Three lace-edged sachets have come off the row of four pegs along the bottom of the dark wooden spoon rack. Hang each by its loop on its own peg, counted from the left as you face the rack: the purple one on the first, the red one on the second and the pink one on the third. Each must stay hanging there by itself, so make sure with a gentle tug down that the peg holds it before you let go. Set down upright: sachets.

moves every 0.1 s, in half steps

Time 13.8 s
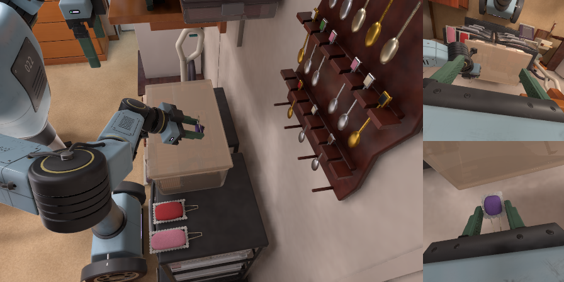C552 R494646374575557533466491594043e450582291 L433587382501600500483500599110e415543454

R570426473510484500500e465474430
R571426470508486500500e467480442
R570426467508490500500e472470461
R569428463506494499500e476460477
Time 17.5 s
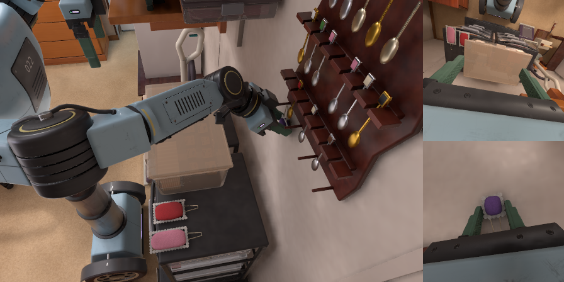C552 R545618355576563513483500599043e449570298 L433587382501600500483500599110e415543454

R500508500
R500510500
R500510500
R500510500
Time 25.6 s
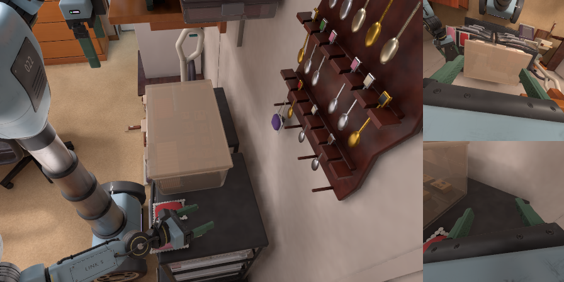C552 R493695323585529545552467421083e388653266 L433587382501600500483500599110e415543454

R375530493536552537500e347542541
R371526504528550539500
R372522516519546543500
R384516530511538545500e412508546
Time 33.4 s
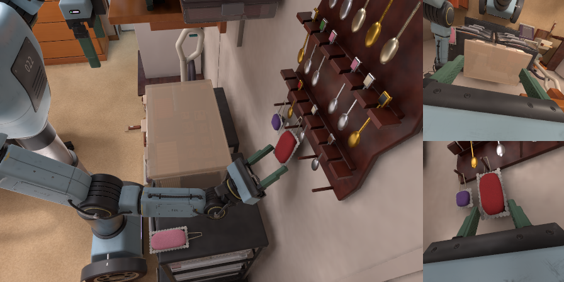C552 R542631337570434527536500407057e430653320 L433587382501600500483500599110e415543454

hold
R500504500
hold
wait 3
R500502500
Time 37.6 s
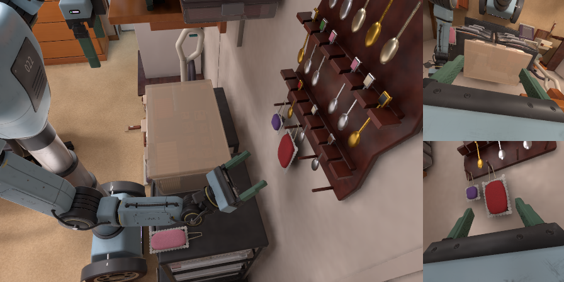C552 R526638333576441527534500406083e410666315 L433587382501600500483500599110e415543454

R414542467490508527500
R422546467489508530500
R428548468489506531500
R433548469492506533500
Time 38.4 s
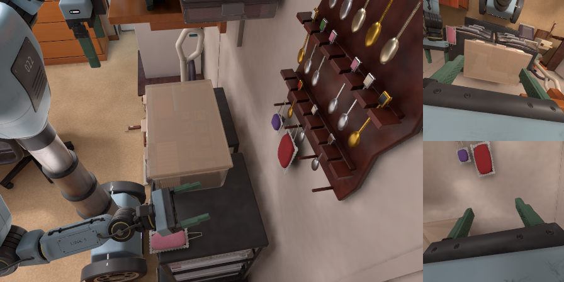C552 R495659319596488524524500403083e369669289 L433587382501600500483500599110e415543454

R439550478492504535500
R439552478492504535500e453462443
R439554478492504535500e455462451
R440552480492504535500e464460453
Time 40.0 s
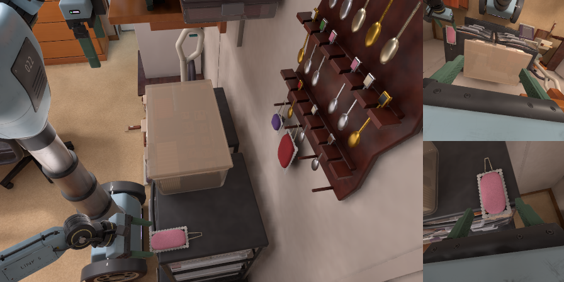C552 R455704308571569511515500401083e355648262 L433587382501600500483500599110e415543454

hold
R506510501500502500500
R511520502500504500500
R511524502
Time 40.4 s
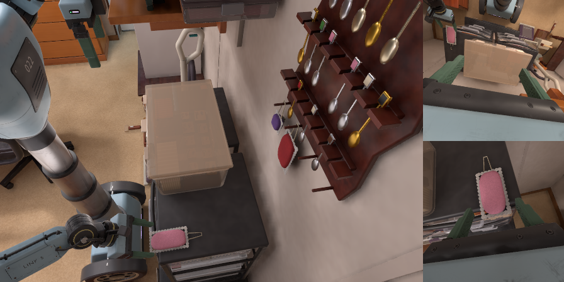C552 R456706308572569510514500401083e356649263 L433587382501600500483500599110e415543454

R508524500
R506524501
R504520501
R502512501
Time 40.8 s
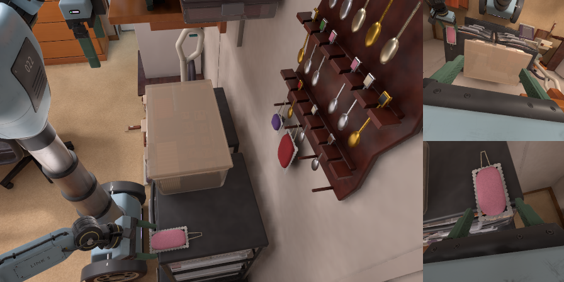C552 R458711308571569510513500401083e357652265 L433587382501600500483500599110e415543454

hold
hold
R500500500500500502468
hold
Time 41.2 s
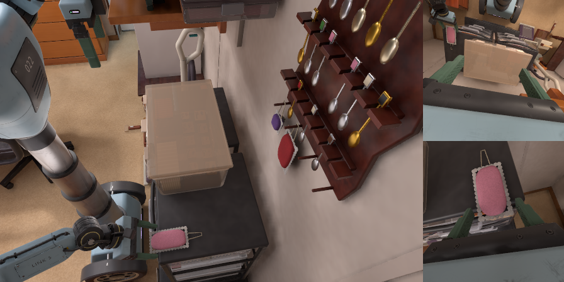C552 R458712308571570510513500401077e358652265 L433587382501600500483500599110e415543454

R500500500500500500500
hold
hold
hold
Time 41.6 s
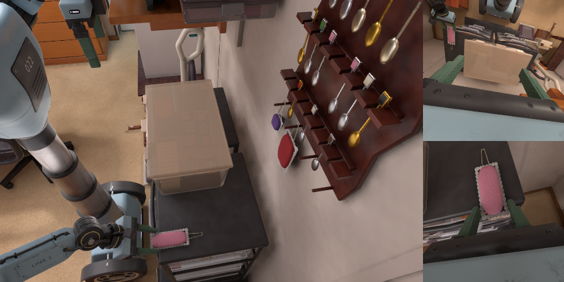C552 R458712308571569510513500401054e358652265 L433587382501600500483500599110e415543454

hold
hold
R505468495502500491500
R512436489504500481500e474484494
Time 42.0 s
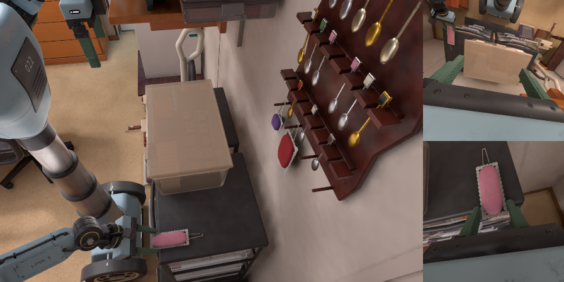C552 R458709308573568510513500401052e357651265 L433587382501600500483500599110e415543454

R525414492504498472500e473490500
R538410497504498466500
R550414502506498464500
R555422505508498463500
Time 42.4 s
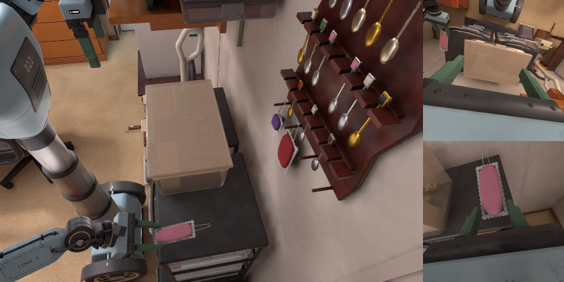C552 R466691307586549513515500401052e353651266 L433587382501600500483500599110e415543454

R559426506507498461500
R561430506505498462500
R562432508506498464500
R562434510508498463500
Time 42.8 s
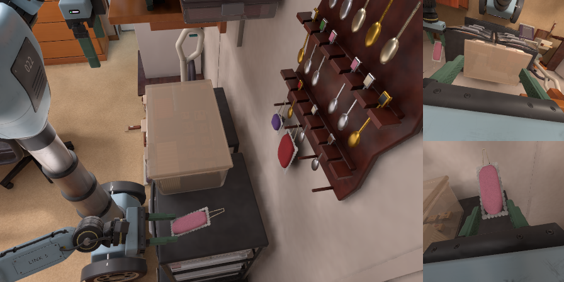C552 R479675308596523516516500401052e356657273 L433587382501600500483500599110e415543454

R562438510508496463500
R562438510505496462500
R562438510505498462500
R562438510508498463500
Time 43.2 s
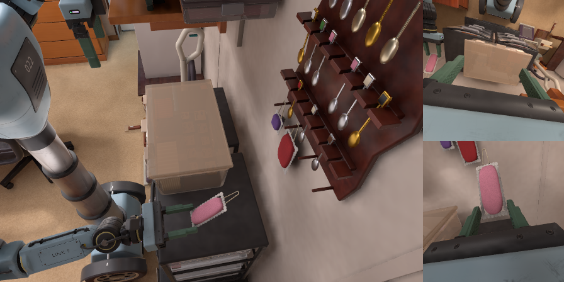C552 R492662310598494519519500402052e365666284 L433587382501600500483500599110e415543454

R562440508508498465500
R563438505508498463500
R563438507508498463500e581516561
R567438506508498463500
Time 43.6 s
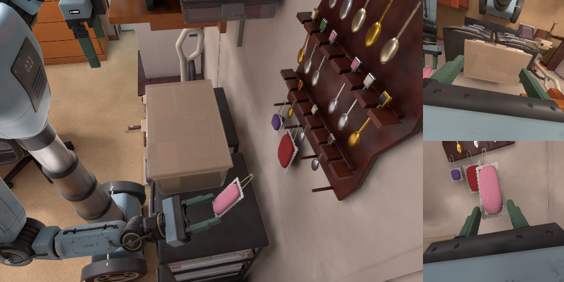C552 R506649312592467519521500402052e381672298 L433587382501600500483500599110e415543454

R573440505508498465500
R578442506508498465500
R584448508507498468500
R587458510506500474500
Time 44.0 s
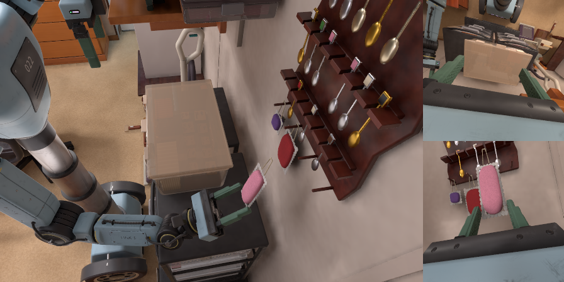C552 R523636313580443518522500403052e404668309 L433587382501600500483500599110e415543454

R574472509506500482500
R553484508503500489500
R528494504
R508498500
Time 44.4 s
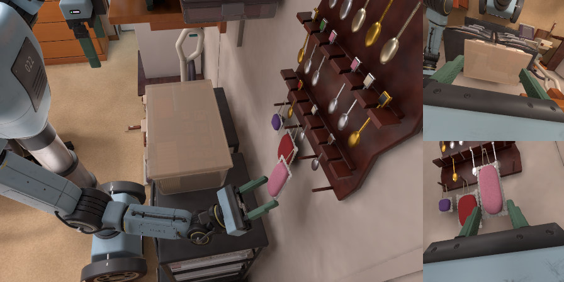C552 R535632315574434517522500403052e420660314 L433587382501600500483500599110e415543454

hold
hold
R514502507
R528502512
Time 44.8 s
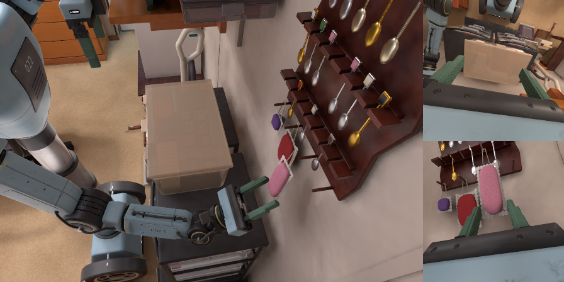C552 R536632316574435517522500403052e421660314 L433587382501600500483500599110e415543454

R533500510
R532502507
R530504503
R523510503
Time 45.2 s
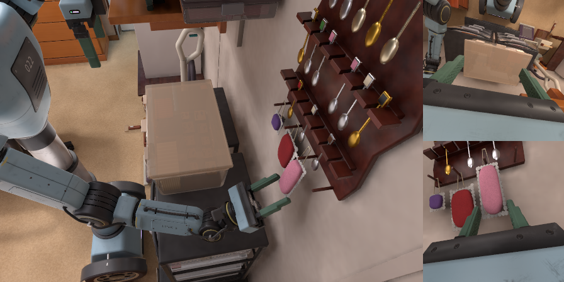C552 R543633318574435517523500403052e429654315 L433587382501600500483500599110e415543454

R515516503
R506520501
hold
hold
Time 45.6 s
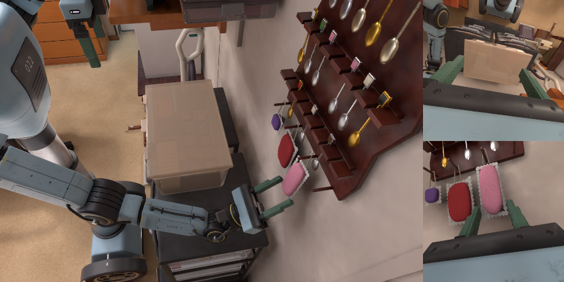C552 R545636318574435517523500403052e433650315 L433587382501600500483500599110e415543454

hold
R500502500
hold
R500504500
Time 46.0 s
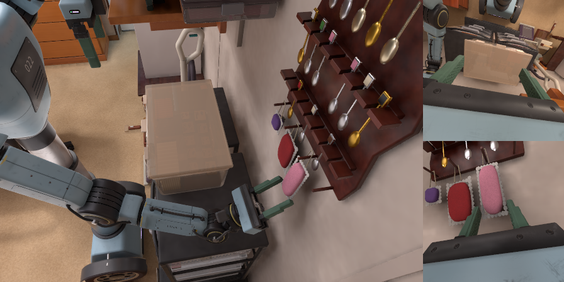C552 R545636318574435517523500403052e433650315 L433587382501600500483500599110e415543454

R500508500
R500510498
R500508498
R501510498
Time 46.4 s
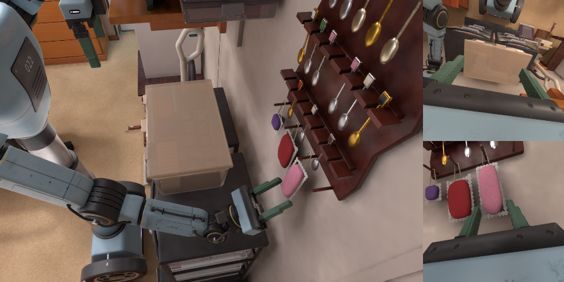C552 R545638318574435517523500403052e433650315 L433587382501600500483500599110e415543454

R501510498
R500500500
hold
hold
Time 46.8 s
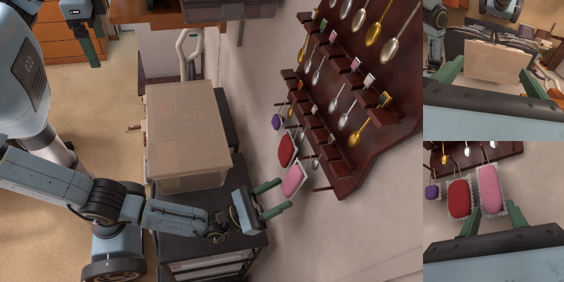C552 R545638318574435517523500403052e434649315 L433587382501600500483500599110e415543454

hold
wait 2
R501502498
R501504498
hold
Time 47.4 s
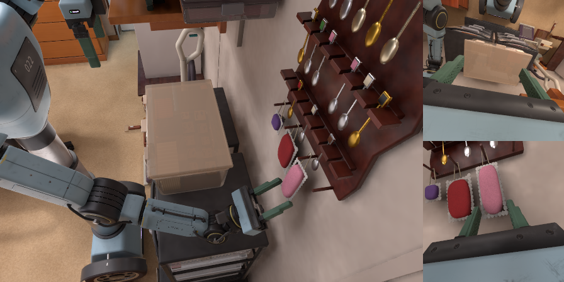C552 R545638318574435517523500403052e434649315 L433587382501600500483500599110e415543454

R500504500
hold
hold
R500504500500500500524
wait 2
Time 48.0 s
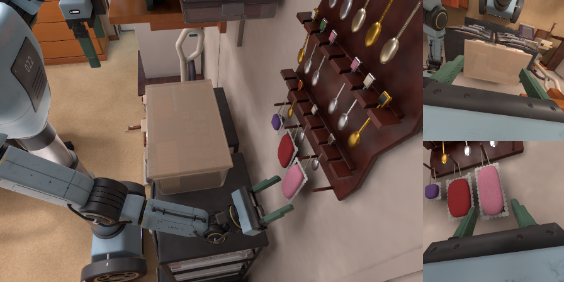C552 R545638318574435517523500403074e434649315 L433587382501600500483500599110e415543454

hold
R487500499
R464500494500500502500
R438502490499500504500
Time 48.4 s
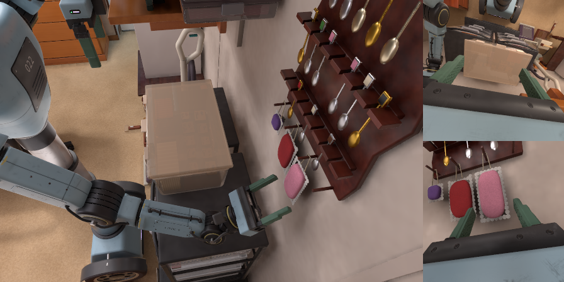C552 R541638317574435517523500403076e429654315 L433587382501600500483500599110e415543454

R419500489499500506500
R413500488498500509500
R415502490497500511500
R428500491497500511500
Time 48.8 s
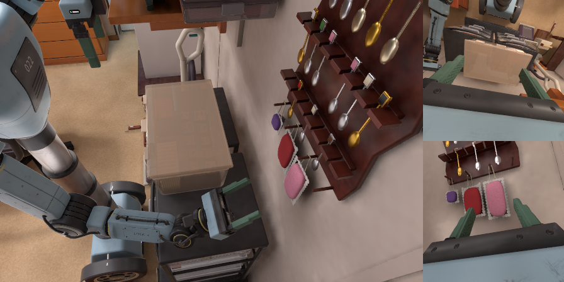C552 R524639314579441518522500402076e406668312 L433587382501600500483500599110e415543454

R445500493498500511500
R466500496499500506500
hold
hold
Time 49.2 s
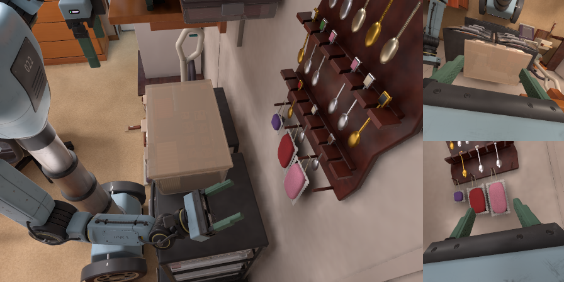C552 R516639313582446518522500402076e396671309 L433587382501600500483500599110e415543454

hold
hold
hold
hold
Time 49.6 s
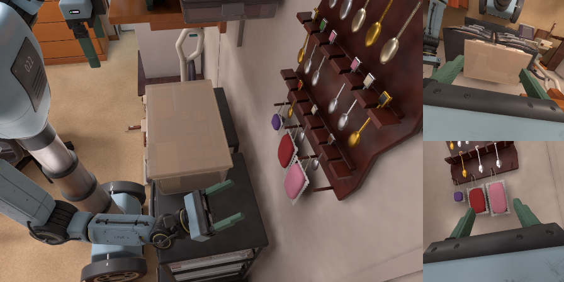C552 R516639313582446518522500402076e396671309 L433587382501600500483500599110e415543454

R500500500
hold
hold
hold
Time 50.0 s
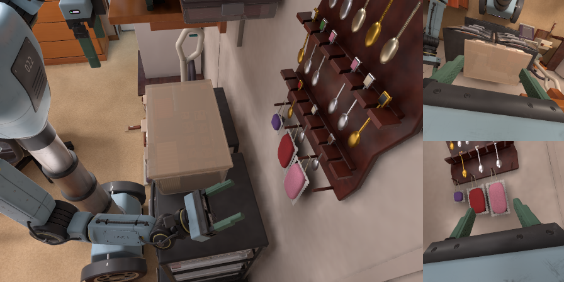C552 R516639313582446518522500402076e396671309 L433587382501600500483500599110e415543454

hold
hold
hold
hold
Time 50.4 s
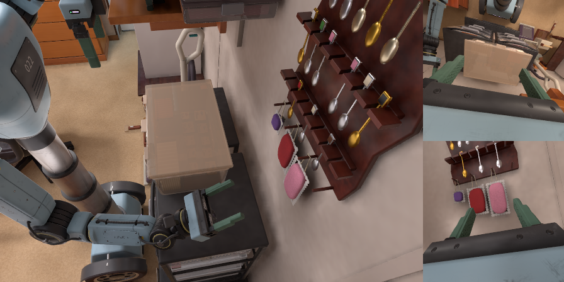C552 R516639313582446518522500402076e396671309 L433587382501600500483500599110e415543454

done
